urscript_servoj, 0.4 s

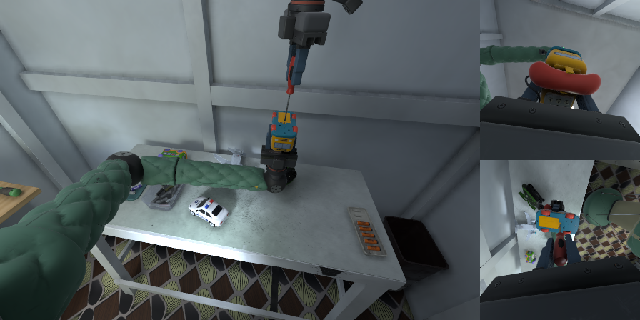R joints 120 34 -92 111 118 -94 -33, 630 -32 551, 2 2 -100, -94 -35 -2, 22. L joints 67 27 -94 106 -114 -98 99, 651 -28 397, 0 0 100, -1 100 0, 57. Torso joints 670. Base. Head 9 39. Camera 149 13 689, 76 13 -64, 16 -99 0
servoj([2.1014, 0.5903, -1.6053, 1.9381, 2.0530, -1.6337, -0.5686]) # right
rq_move(205) # right
servoj([1.1768, 0.4698, -1.6330, 1.8430, -1.9897, -1.7033, 1.7236]) # left
rq_move(122) # left
set_torso([0.670])
set_base([0.000, 0.000, 0.0000])
set_head([0.1645, 0.6808])

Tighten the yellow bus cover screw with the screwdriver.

servoj([1.9967, 0.5857, -1.4797, 1.9342, 2.0025, -1.7164, -1.4474]) # right
rq_move(255) # right
servoj([1.1782, 0.4703, -1.6322, 1.8446, -1.9885, -1.7019, 1.7231]) # left
rq_move(145) # left
set_base([0.000, 0.000, -0.0002])
